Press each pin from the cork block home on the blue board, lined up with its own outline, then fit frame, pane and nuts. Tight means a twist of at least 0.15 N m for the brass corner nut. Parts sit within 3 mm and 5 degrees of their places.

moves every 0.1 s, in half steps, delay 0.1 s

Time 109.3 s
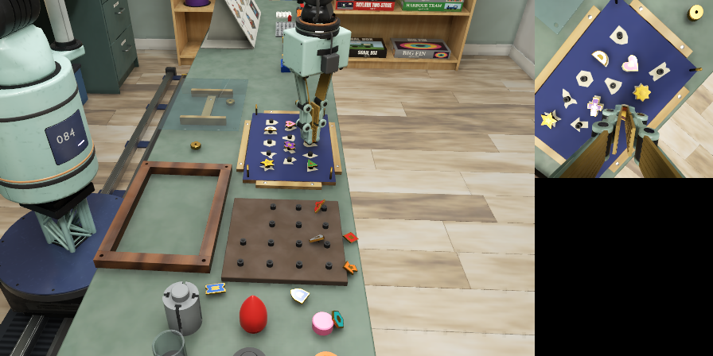C537 R527637478500600500587500550007e453463498

hold
R500502500500500500509
R500492500
R501472498
R500456489500498500500
R497458454500496500500
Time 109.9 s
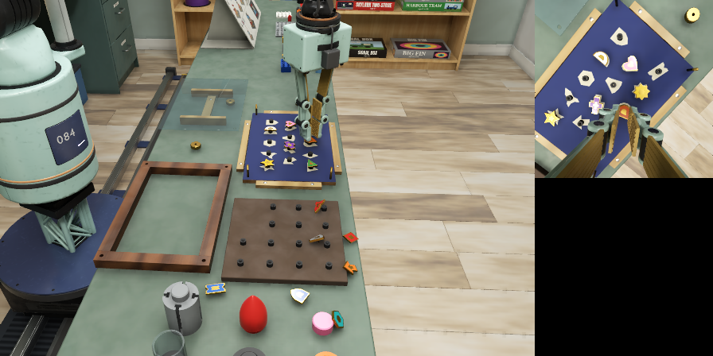C537 R527632477500600500586500550016e450460499

R498470413500492500521
R497484384500488500500
R495494373500486500500
R495500369500486500500
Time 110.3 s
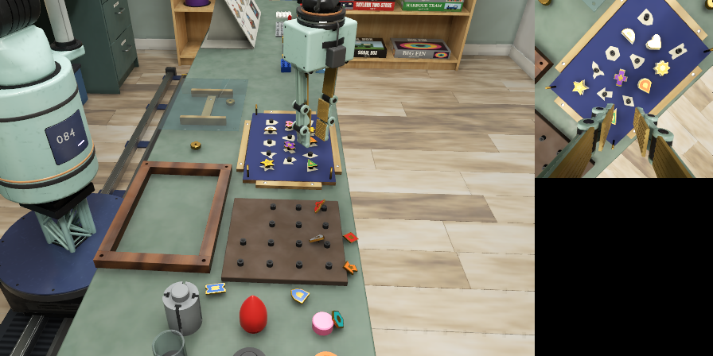C537 R527627454500600500582500557037e447461486

R495500369497484501500
R497500369496482500500
R495502369496482500500
R496502367496484499500
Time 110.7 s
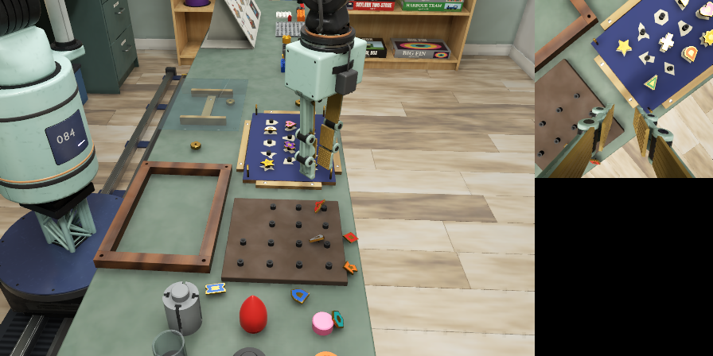C537 R526627426499600501574500568037e446468470

R497502369496486499500
R496504382494488498500
R495506399494492500500
R499510428494494500500
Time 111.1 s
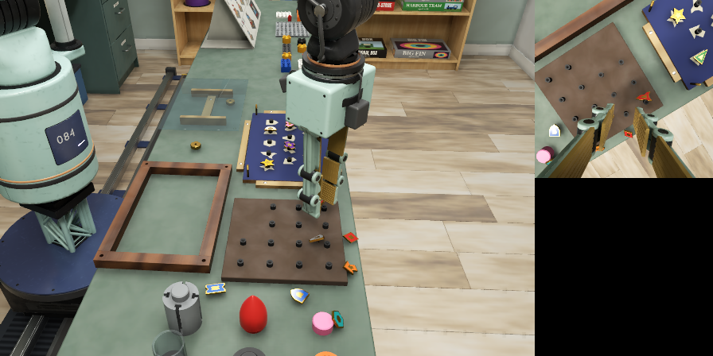C537 R525627400500600501567500574037e445476455

R501516460
R500510485
hold
R501500503
